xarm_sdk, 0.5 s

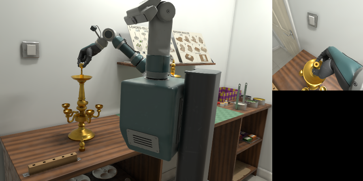R 616 -255 411, 2 50 -87, 100 -9 -3, 15, tips 15 23 124, 16 61 126, 7 46 63, -10 43 56, -22 42 51. Base. Camera -235 632 534, 48 -85 -21, -86 -50 5
arm.set_servo_cartesian([615.8, -255.2, 410.7, -177.9, -29.7, 83.8])
arm.set_gripper_position(133)
arm.move_thumb(14.6, 23.2, 124.4)
arm.move_index(15.6, 60.8, 125.6)
arm.move_middle(6.7, 45.5, 63.1)
arm.move_ring(-9.7, 43.2, 55.7)
arm.move_little(-22.0, 42.1, 50.8)
base.move(0.0, 0.0, 0.0)

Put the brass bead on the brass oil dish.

arm.set_servo_cartesian([616.1, -255.5, 404.3, -177.9, -29.7, 83.8])
arm.set_gripper_position(2)
arm.move_thumb(16.7, 41.2, 119.5)
arm.move_index(18.1, 43.8, 118.8)
arm.move_middle(6.7, 45.2, 63.2)
arm.move_ring(-9.8, 43.5, 55.5)
arm.move_little(-21.7, 42.1, 50.9)
